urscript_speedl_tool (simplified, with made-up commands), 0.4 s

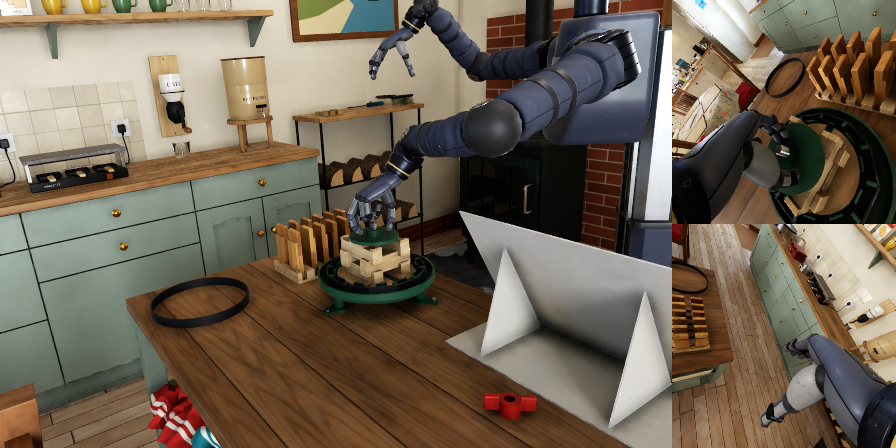R 168 66 1666, 0 100 0, -98 0 20, 96, tips 15 -12 123, 21 106 124, 4 106 125, -13 107 122, -28 104 102. L 61 388 1173, 0 100 -2, 100 1 7, 53, tips 15 -13 124, 24 -80 125, 6 -81 126, -10 -40 66, -21 -39 60. Base. Camera 560, -2 30 95, 100 7 0

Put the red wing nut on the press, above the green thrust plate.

right: speedl(in_tool([0.000, 0.000, 0.000, 0.00, 0.00, 0.00]), a=5)
right: rq_move(0)
right: set_thumb([0.000, 0.000, 0.000])
right: set_index([0.000, 0.000, 0.000])
right: set_middle([0.000, 0.000, 0.000])
right: set_ring([0.000, 0.000, 0.000])
right: set_little([0.000, 0.000, 0.000])
left: speedl(in_tool([-0.049, -0.017, -0.057, -0.01, 0.00, 0.17]), a=5)
left: rq_move(115)
left: set_thumb([0.000, 0.000, 0.000])
left: set_index([0.000, 0.000, 0.000])
left: set_middle([0.000, 0.000, 0.000])
left: set_ring([0.000, 0.000, 0.000])
left: set_little([0.000, 0.000, 0.000])
set_base([0.000, 0.000, 0.000])
